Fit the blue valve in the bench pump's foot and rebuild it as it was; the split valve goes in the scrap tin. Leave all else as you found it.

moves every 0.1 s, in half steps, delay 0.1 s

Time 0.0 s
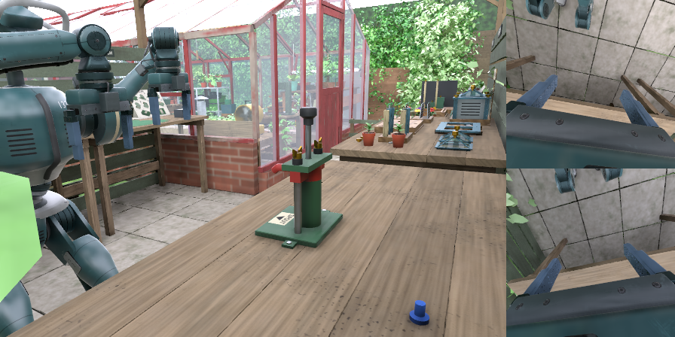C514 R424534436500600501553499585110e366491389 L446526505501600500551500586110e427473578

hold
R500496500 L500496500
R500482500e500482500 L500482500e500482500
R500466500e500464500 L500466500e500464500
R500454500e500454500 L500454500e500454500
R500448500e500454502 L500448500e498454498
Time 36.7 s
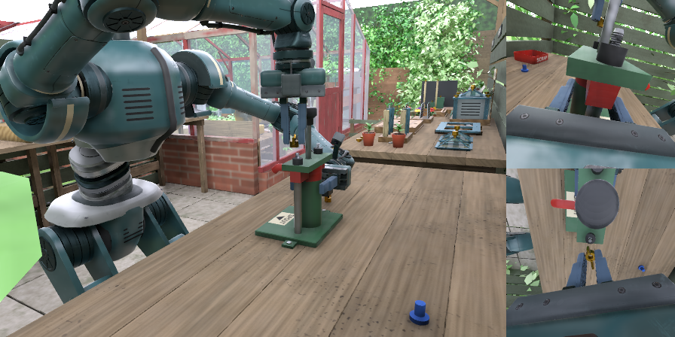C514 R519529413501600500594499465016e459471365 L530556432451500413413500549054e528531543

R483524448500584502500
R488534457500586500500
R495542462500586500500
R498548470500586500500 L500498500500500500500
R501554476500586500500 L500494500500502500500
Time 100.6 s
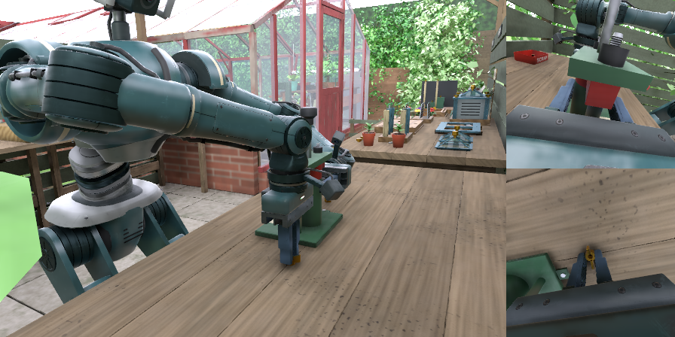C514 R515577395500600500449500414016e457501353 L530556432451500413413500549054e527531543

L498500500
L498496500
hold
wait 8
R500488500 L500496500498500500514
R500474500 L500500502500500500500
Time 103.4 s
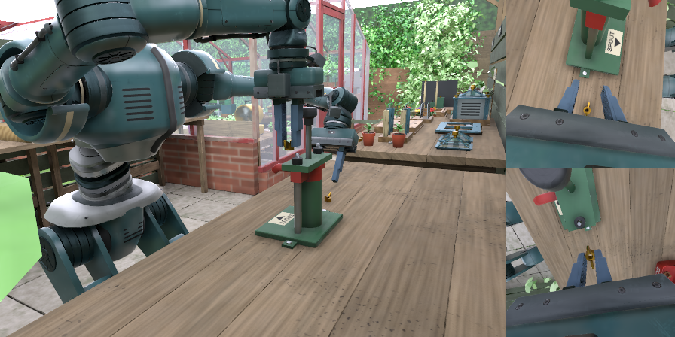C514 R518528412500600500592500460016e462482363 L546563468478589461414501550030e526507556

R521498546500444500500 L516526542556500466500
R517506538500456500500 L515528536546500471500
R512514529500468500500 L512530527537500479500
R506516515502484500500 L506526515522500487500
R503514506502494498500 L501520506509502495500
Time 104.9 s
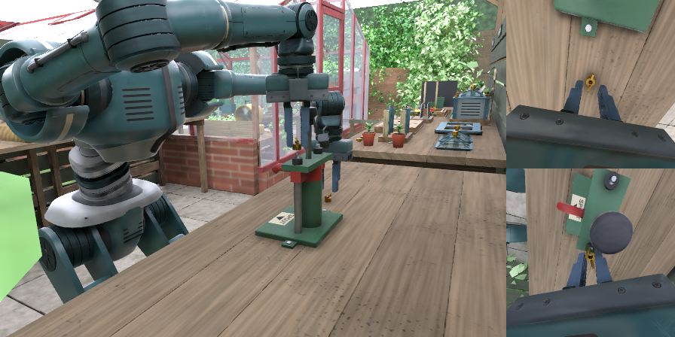C514 R522531421501600501600499496016e468484369 L549572477500600500414501551028e531506548

hold
hold
R498504502 L500508498
R498506502 L502516498
R498508502 L502522500500502500500
R500510500 L500524500
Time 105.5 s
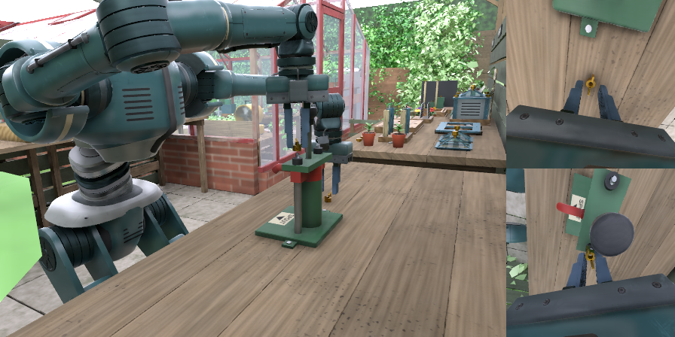C514 R522532421501600501600499496016e468485369 L549574477500600500414501551028e531507548

R500512500 L500518500
R500510500 L500510500
L500506500
hold
hold
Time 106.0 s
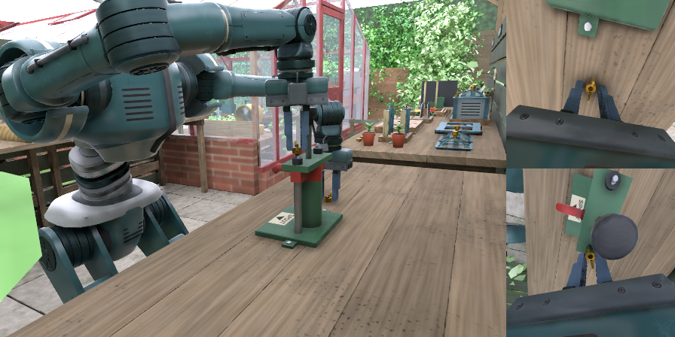C514 R522533421501600501600499496016e468485369 L549578477501600500415501552028e532508547

L502498500500500500472
hold
hold
L500500500
hold
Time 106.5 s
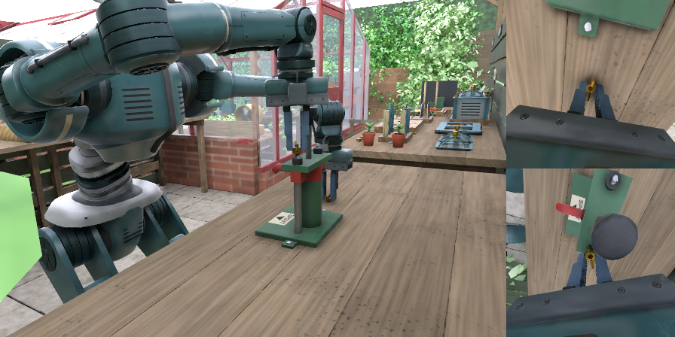C514 R522533421501600501600499496016e468485369 L549577477501600500415501552016e532508547

hold
R498506498 L500490500
R498502498 L500476500
L502454500500498500500
R498502498 L502434500502496500500
R499502496 L506416501502484500500
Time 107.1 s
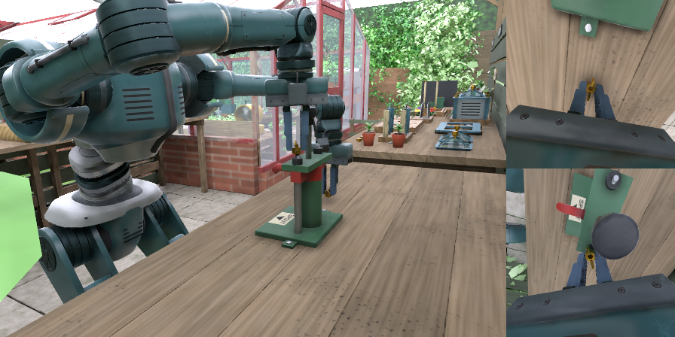C514 R522533421501600501600499496016e468485369 L549570477501600500414501551016e531505548

R501504496 L510406501500472500500
R504504497 L514400500500464500500e501464496
R504504499 L516400500500460500500e503460492
R504508499 L516408498500462500500
R500508500 L512418498500466500500
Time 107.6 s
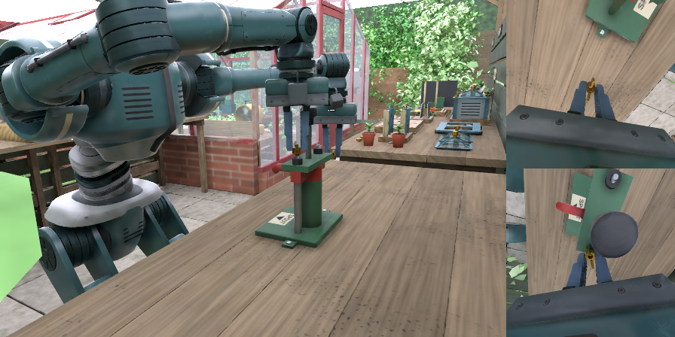C514 R522533421501600501600499496016e468486369 L552544476501600499403501524016e532496547

R498504500 L510430499502472500500
L508446501502478500500
L506464499500486500500
L502478500500492500500
L502490500500496500500
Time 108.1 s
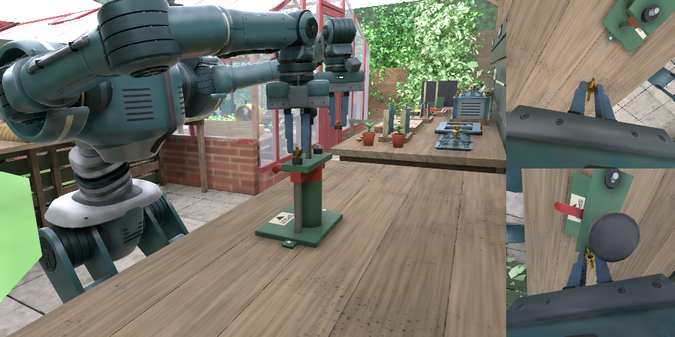C514 R522534421501600501600499496016e468486369 L555529476500600500400500503016e532492545

hold
hold
hold
R498502500500526500500
R498502498500554502500
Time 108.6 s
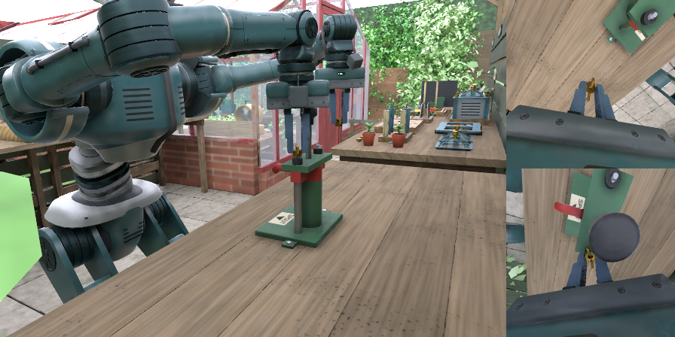C514 R522534421501600501599499489016e468486369 L555528476500600500400500502016e532492545

R498502498500578502500
R498502498498594500500
R500502498498600500500
R500500498500602502500
R500500498500602500500e496482503
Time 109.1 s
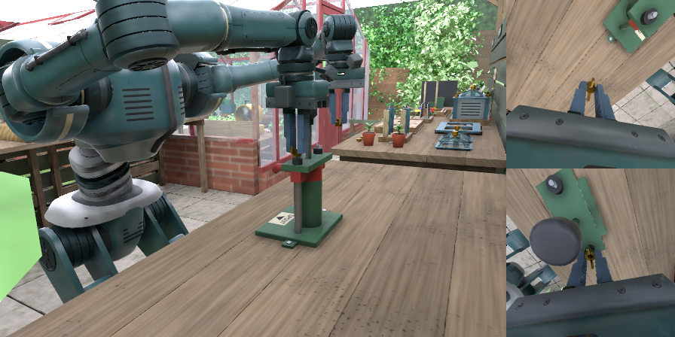C514 R522534421500600501558500419016e468483369 L555528476500600500400500502016e532492545

R500500498500602500500
R502500498500604500500
R501500496500604500500
R501500496500602500500
R501500496498600500500
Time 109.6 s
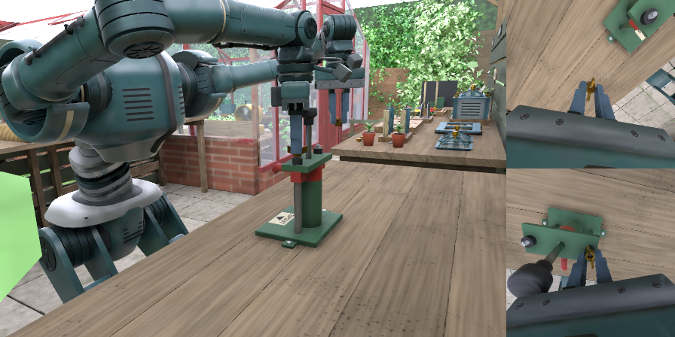C514 R522534421500600501468501405016e467479370 L555528476500600500400500502016e532492545

R501500494498590500500
R501500494500574500500e494482503
R501498494498544500500
R501496494498518500500
hold
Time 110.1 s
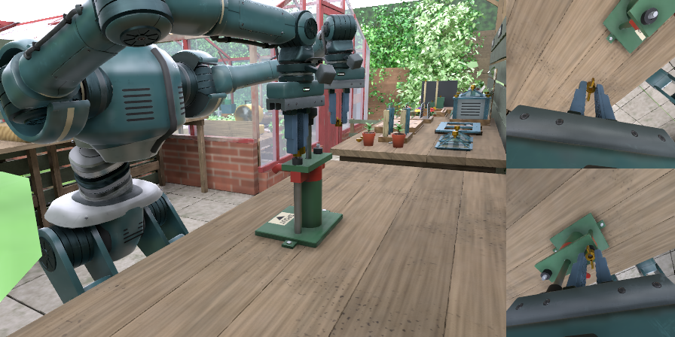C514 R522534421500600501424501435016e466476371 L555528476500600500400500502016e532492545

hold
R500500500500500500500
hold
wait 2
R500500498500500500510
R500500498500500500509
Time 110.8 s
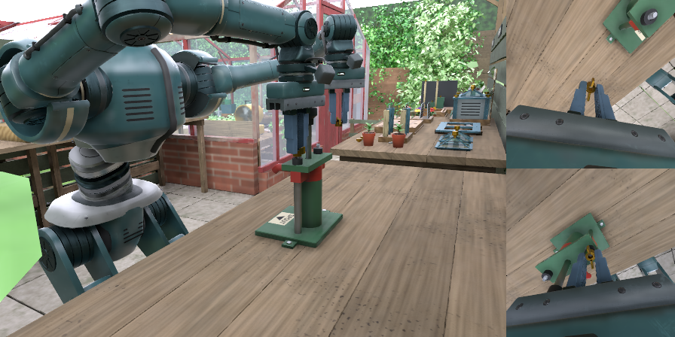C514 R522534421500600501423501436016e466476371 L555528476500600500400500502016e532492545

hold
hold
hold
R500490498
R499480496498500500500
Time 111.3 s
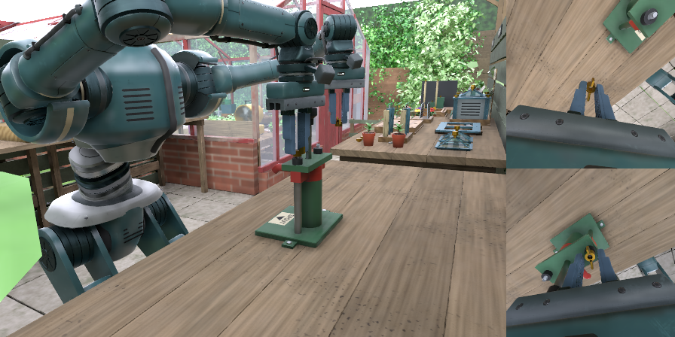C514 R522533421500600501423501436025e466476371 L555528476500600500400500502016e532492545

R499476496498504500500
R498480498500510500475
R496486499500526500500
R494492497500544500500
R489498495500558500500
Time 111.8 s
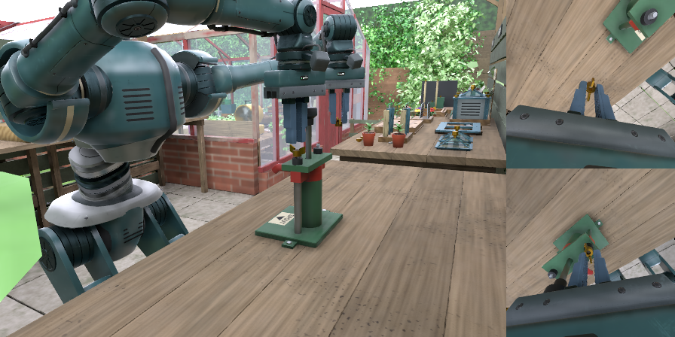C514 R521529420500600500413500452004e465472371 L555528476500600500400500502016e532492545

R487502496500568500500
R487502496500570500500
R489502495500564500500
R491500495500554500500
R494502497500542500500
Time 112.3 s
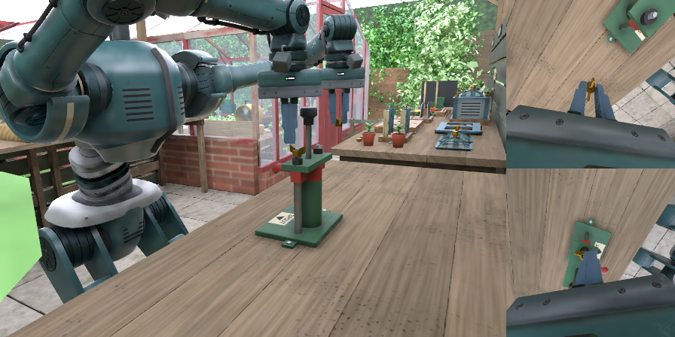C514 R518529419500600500400500509000e462469370 L555528476500600500400500502016e532492545

R496500499500528500500
R496500499500518500500
hold
hold
R500502500500500502500
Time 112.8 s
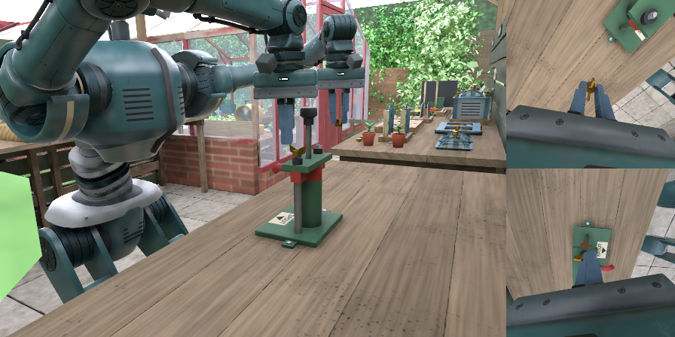C514 R517529419501600500403501524000e461467370 L555528476500600500400500502016e532492545

hold
R500502500500500500500
R500508502
R503518504
R499518508
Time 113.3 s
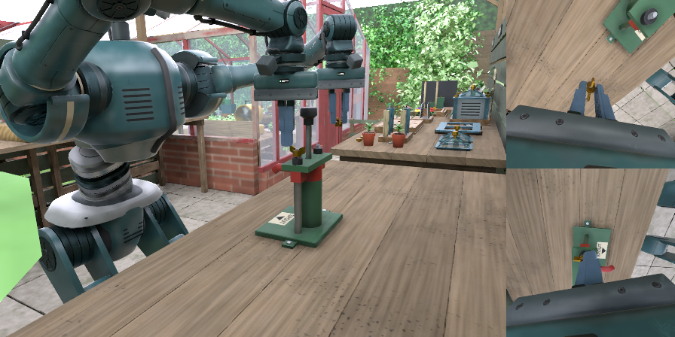C514 R517531419500600500403500524000e462468370 L555528476500600500400500502016e532492545

R496510515
R499502524
R507500535
R527500535
R546500526
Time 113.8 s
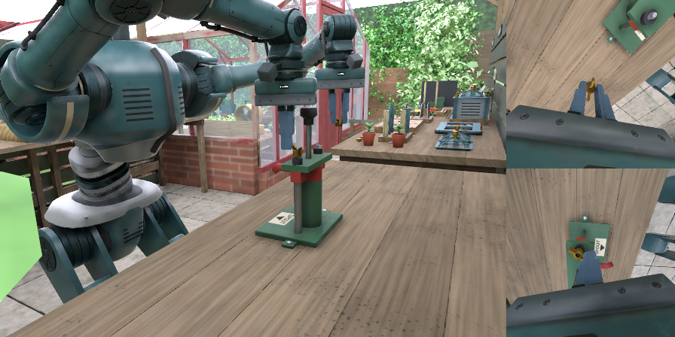C514 R519533426500600500403500524000e465469375 L555528476500600500400500502016e532492545

R552500499 L500500500
R546500469
R519502449
R490500443
R462500459
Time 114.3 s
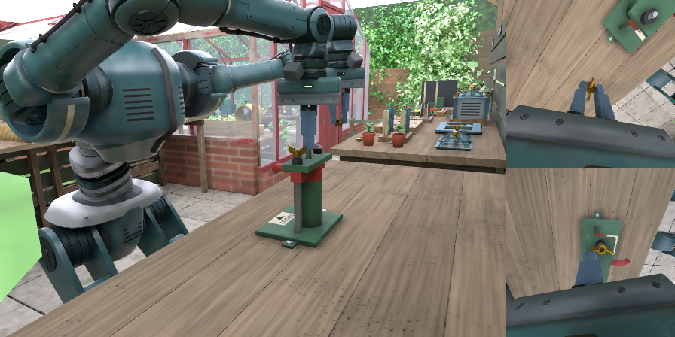C514 R526533419500600501403500524000e466472374 L555528476500600500400500502016e532492545

R445500483
R448500517
R462500544
R496500555
R528500553
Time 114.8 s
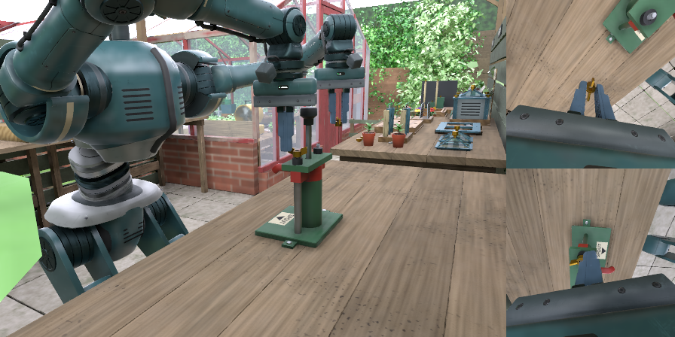C514 R517533423500600500403500524000e463469372 L555528476500600500400500502016e532492545

R549500530
R556502498
R544502466
R518502445
R486500445
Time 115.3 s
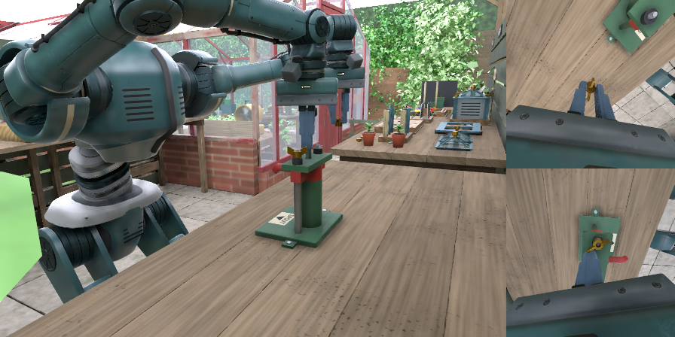C514 R528533421500600501403500524000e468472376 L555528476500600500400500502016e532492545

R460500459
R448500489
R446500520
R466500545
R498500559
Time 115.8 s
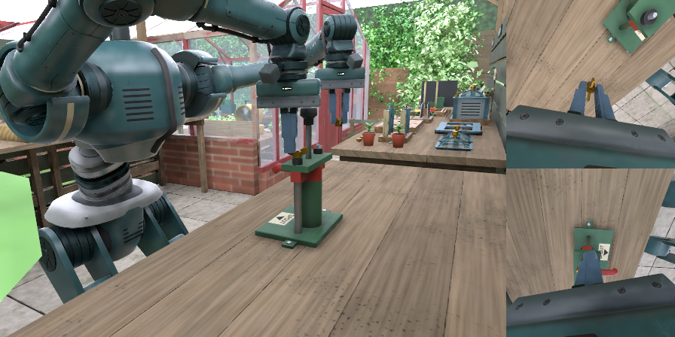C514 R517533420501600500403501524000e462469370 L555528476500600500400500502016e532492545

R529500548
R550500527
R553500492
R543502464
R515502445
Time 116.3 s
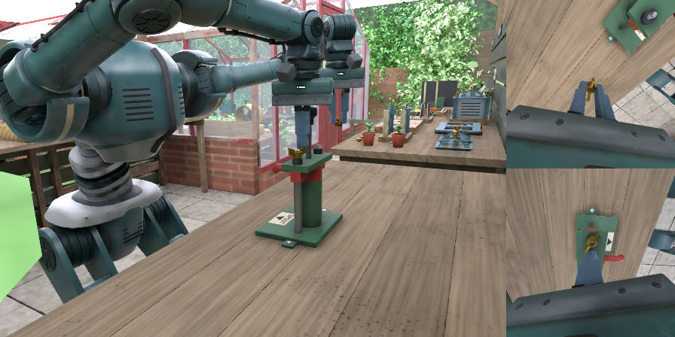C514 R527533424500600500403500524000e469472378 L555528476500600500400500502016e532492545

R484502444
R458500463
R442500492e467478468
R451500525
R469500549
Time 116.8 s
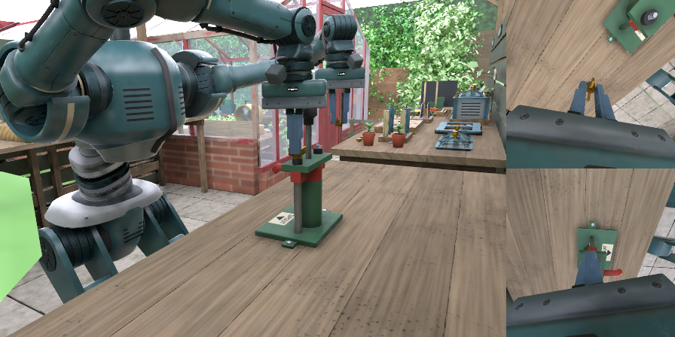C514 R518533418501600500403501524000e462469369 L555528476500600500400500502016e532492545

R502500554
R531500550
R550500523
R555500490
R539500462
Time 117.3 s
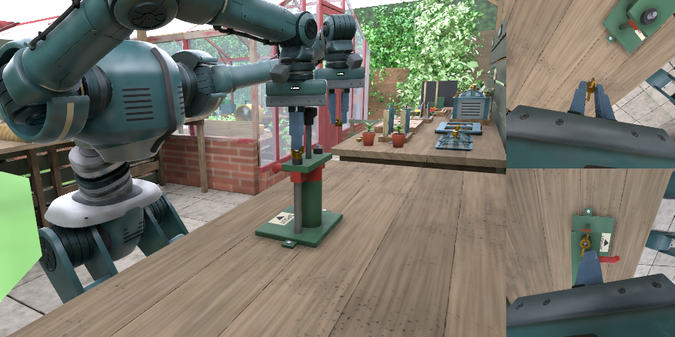C514 R526533426500600500403500524000e468471378 L555528476500600500400500502016e532492545

R511502446
R487500449
R473500465
R471500484
R477500495
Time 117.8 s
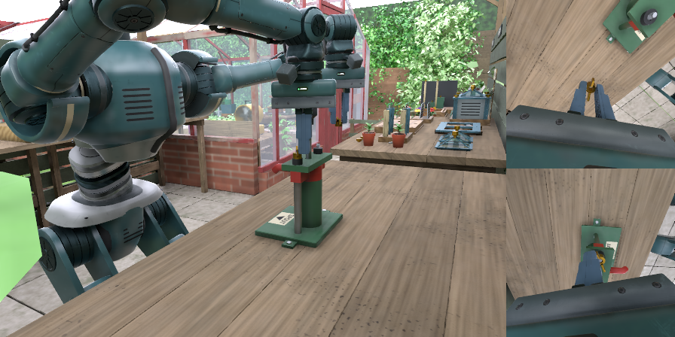C514 R524533417501600501403501524000e464471371 L555528476500600500400500502016e532492545

R481502497
hold
R483502496
hold
hold
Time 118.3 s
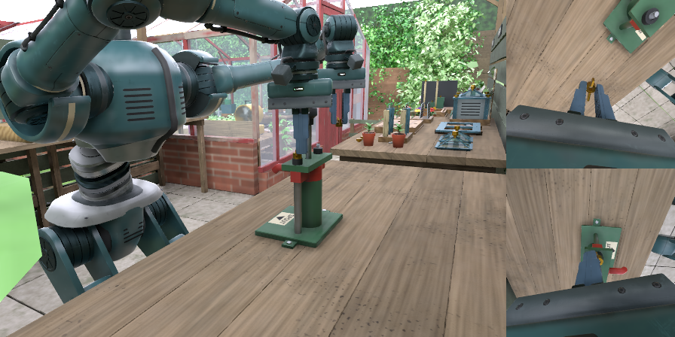C514 R524533417503600501403502524000e463470370 L555529476500600500400500502016e532492545

R492498497
R500492500
R502476500
R500458500
R482456488 L495500493
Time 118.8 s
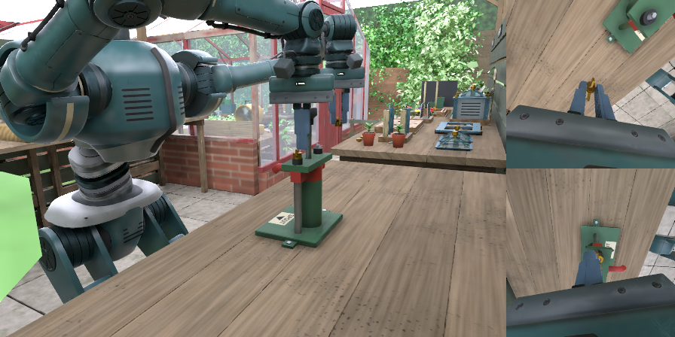C514 R524529416501600500403501524000e463469372 L555528476500600500400500502016e532492545

R458460474 L489500481
R432464459 L476500457
R413470456500500500540 L463500437
R402476461500500502540 L455502424
R399482468500500502540 L452502418
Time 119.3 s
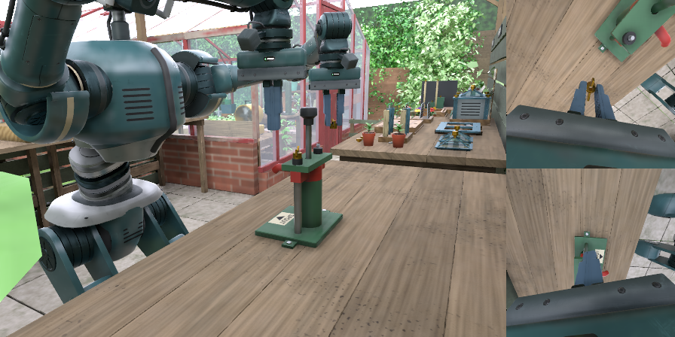C514 R505520407501600500403500524008e447463359 L547528463500600500400500502016e536490535

R400488476500500500540 L455502424
R404490479500500502540 L460500433
R419492485500500502540 L470506448
R436494489500500502535 L481512462e503492467
R454496492 L489516479e502498484
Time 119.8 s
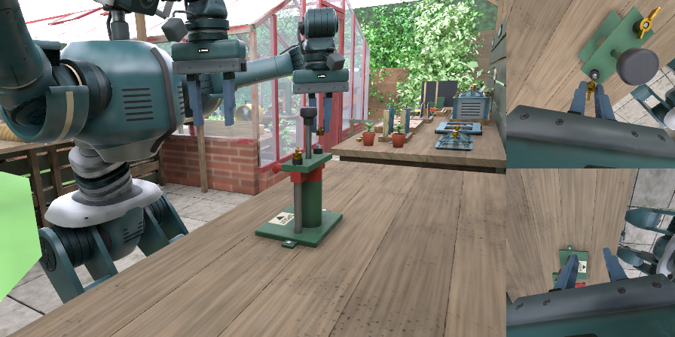C514 R482517402501600501403501524053e429463349 L538530447500600500400500502016e540488520

R473498494 L495514493
R488498498 L500512500
hold
L500500500
hold
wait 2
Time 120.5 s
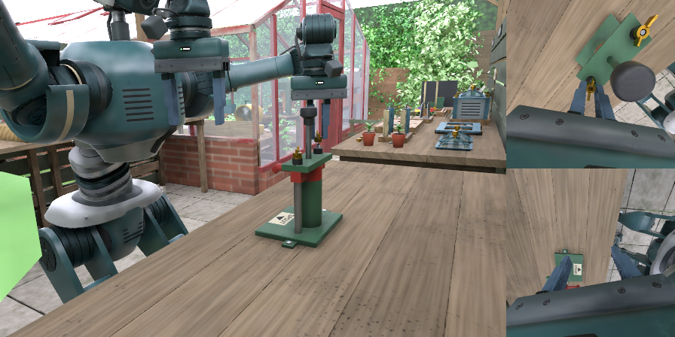C514 R478517401500600501403500524070e426463348 L537532446500600500400500502016e540489519

L500502502
L500506502
L500508502
L500508500
L500510500
L500510500
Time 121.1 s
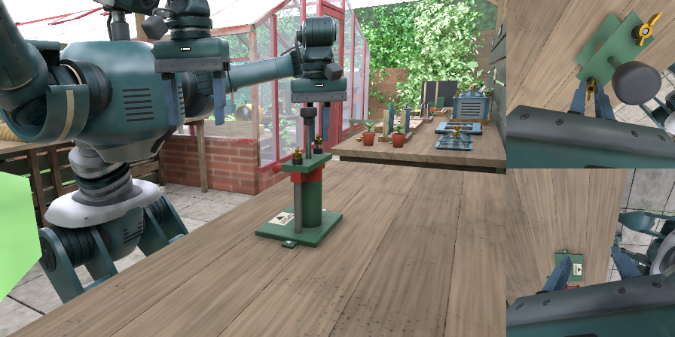C514 R478517402500600501403500524070e426463348 L537534446500600500400500502016e540490519

hold
hold
L502504500500526500500
L502504500500554500500
L502504500500576500500
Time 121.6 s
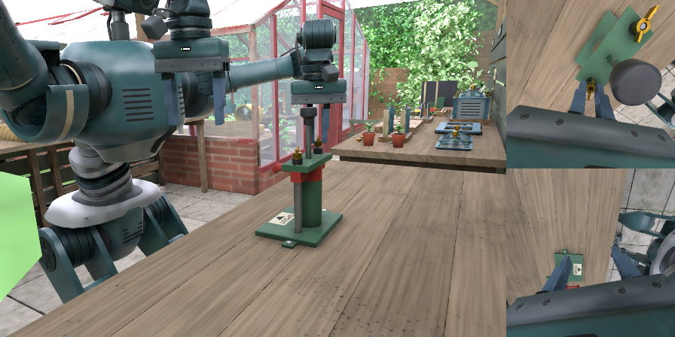C514 R478517402500600501403500524070e426463348 L537534446500600500402500521016e540491519

L500504500500592500500
L500504500500602500500
L500502500502604500500e500500500
L500502500502604500500
L500502500502604500500
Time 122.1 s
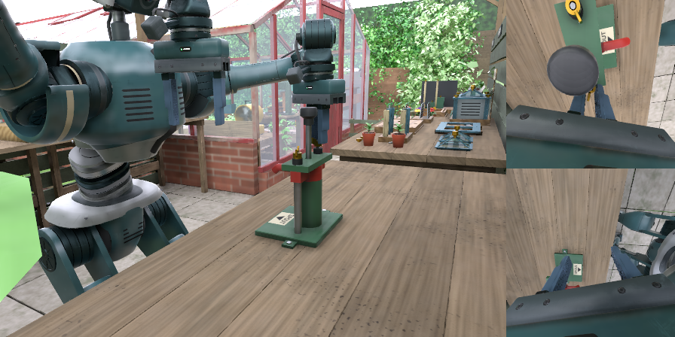C514 R478517402500600501403500524070e426463348 L538535446501600500457501590016e540492519

L500502500502602502500
L500502500502602502500
L500502500502602500500
L500502500502600500500
L500502500502590500500
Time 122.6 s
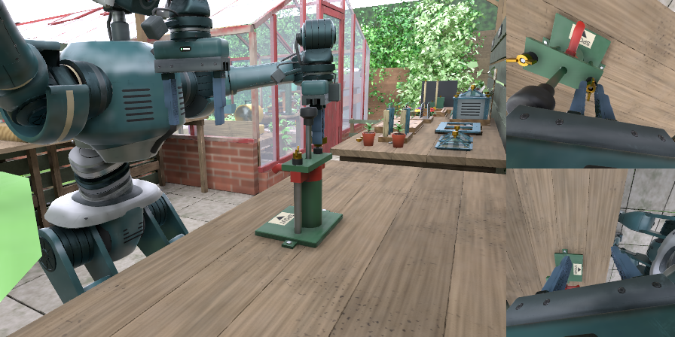C514 R478517402500600501403500524070e426463348 L538535446500600499548500588016e540495519

L500502500502574500500e500498500
L500498500502544500500
L500494500
hold
hold
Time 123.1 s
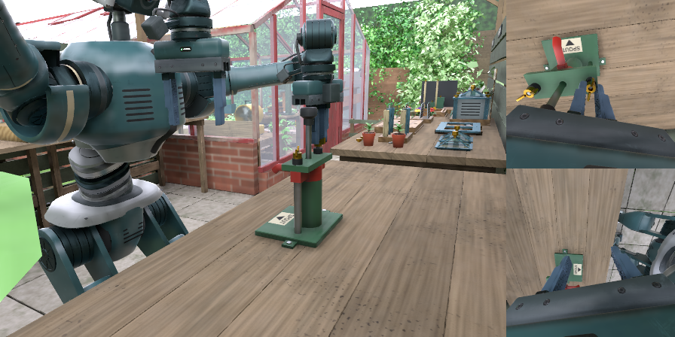C514 R478517402500600501403500524070e426463348 L537535446500600500575500566016e540495519

L500500500500500500500
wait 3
L500500500500500500510
L500500500500500500509
hold
hold
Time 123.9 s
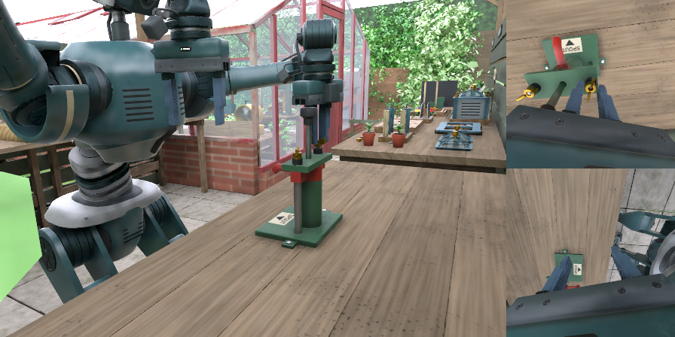C514 R478517402500600501403500524070e426463348 L538535446500600500575500566025e540495519

hold
L500488500
L500476502
L502474502500492498500
L502480500500480498500
L502488502500462500500
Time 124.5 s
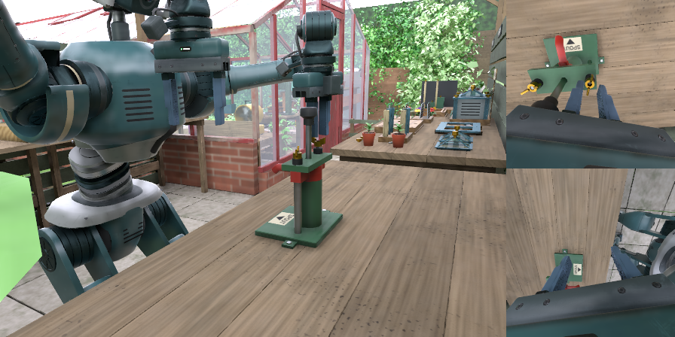C514 R478517402500600501403500524070e426463348 L538530446501600500570500571025e540493518

L504492501500442500475
L508496503500426500500
L508498503498416500500
L509500505498412500500
L509500505500412500500e497486506
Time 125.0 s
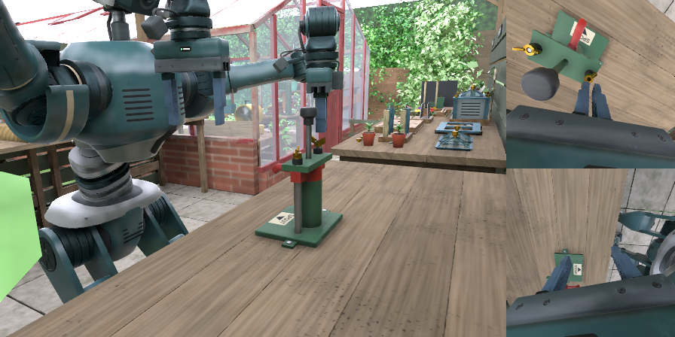C514 R478517402500600501403500524070e426463348 L540529447500600500510500600000e540491519

L508500503500412500500
L508500503500412500500
L507500505498416500500
L507500505498420498500
L506500503500432498500
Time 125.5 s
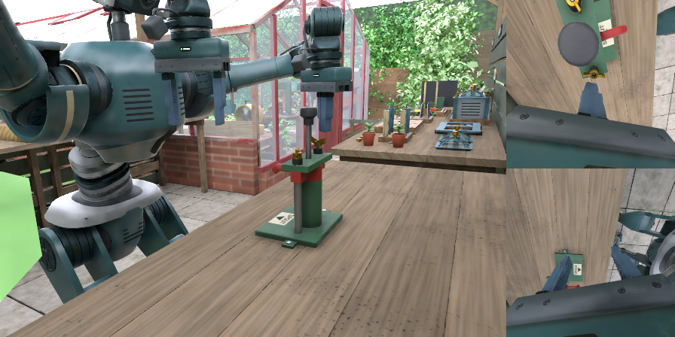C514 R478517402500600501403500524070e426463348 L542529448500600500435501576000e539489521

L504500501500444500500
L502500502500460500500
L502500502500476500500
L502500500500488500500
hold
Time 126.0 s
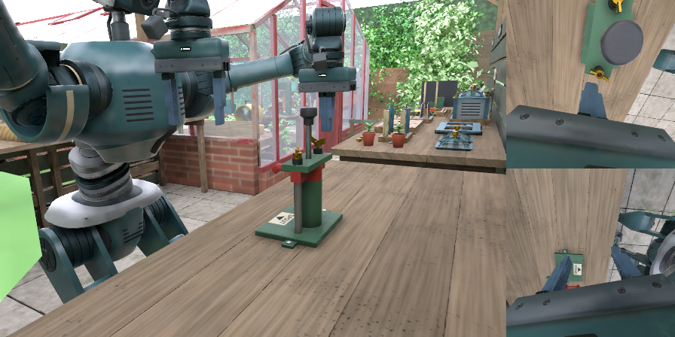C514 R478517402500600501403500524070e426463348 L543529448500600500414500551000e539489521

hold
L498514500
L498526498
L501522492
L504510483
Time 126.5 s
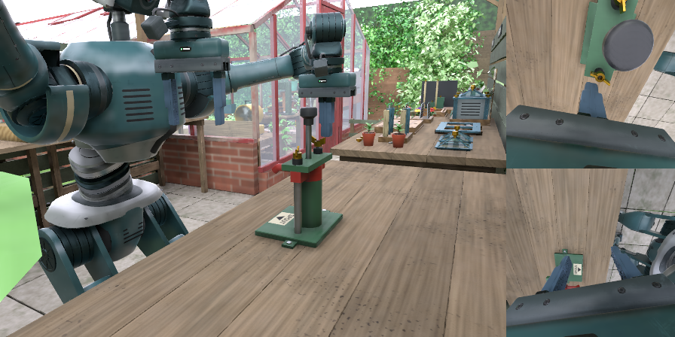C514 R478517402500600501403500524070e426463348 L543532448500600500414500551000e540490521

L500502474
L491500467
L469500468
L450500477
L449500507e497490510
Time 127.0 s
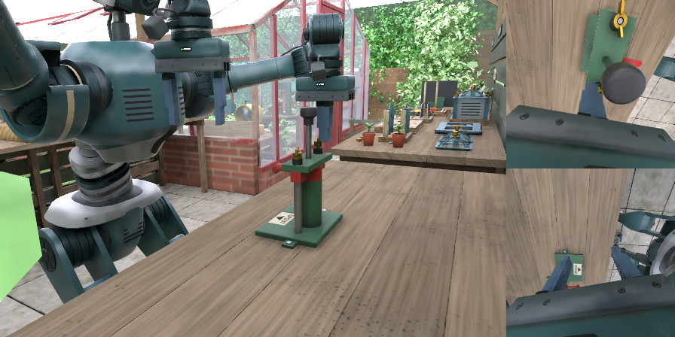C514 R478517401500600501403500524070e426463348 L537533440501600500414500551000e540490513

L459500536
L485500553
L516500554
L543500536
L556500510
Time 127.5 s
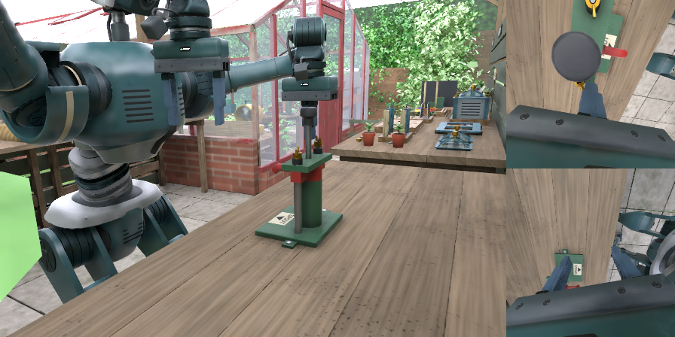C514 R478517402500600501403500524070e426463348 L536533451500600499414500551000e539490524

L549500475
L531502451
L498502446
L469502454
L449500479
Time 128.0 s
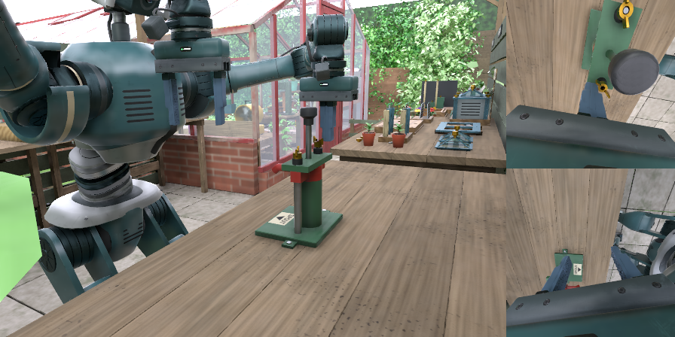C514 R478517402500600500403500524070e426463348 L540533441500600500414500551000e540490514

L445500510
L461500538
L485500555
R500500500 L519500552
L545502536
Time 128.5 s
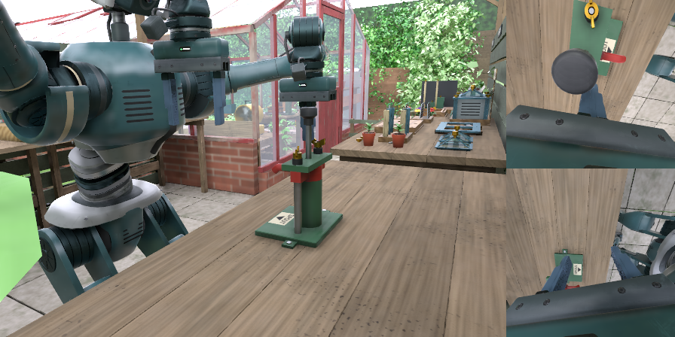C514 R478517401500600501403500524070e426463348 L534533449501600500414501551000e539491523

L555502504e499498506
L549500473
L525498450
L496502444
L466502458
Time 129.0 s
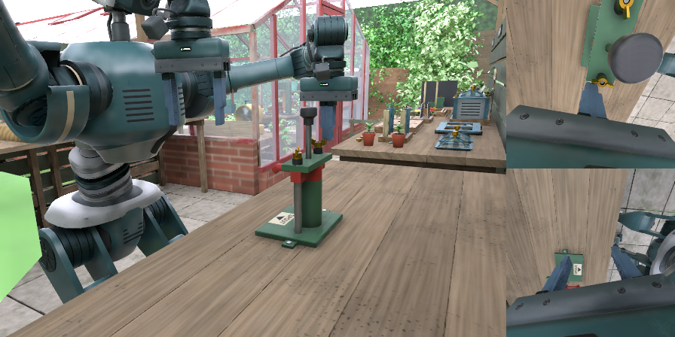C514 R478517402500600500403500524070e426463348 L542533443500600500414500551000e540490516

L447500479
L447500513
L461500540
L492500556
L521500552
